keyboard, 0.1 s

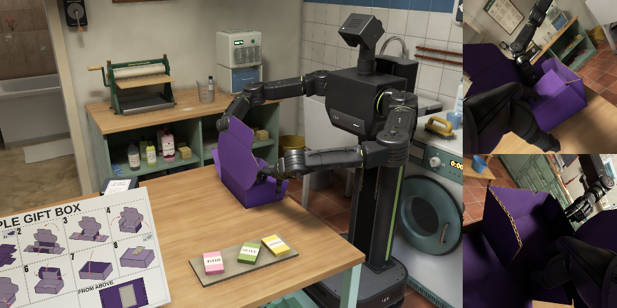R -10 733 1436, -21 97 -12, 49 0 -87, 2, tips 13 30 104, 17 47 105, 3 43 105, -10 40 102, -24 41 91. L 116 681 1236, -17 97 18, 49 24 -84, 79, tips 13 4 104, 19 -84 105, 5 -92 105, -10 -83 102, -23 -84 88. Base. Camera 765, -1 41 91, 100 3 0

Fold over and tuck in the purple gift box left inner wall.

R> z10 thumb 0 -6 1 index 0 6 0 middle 0 9 0 ring 0 6 0 little 0 7 0 L> x1 index -1 1 0 middle 0 1 -1
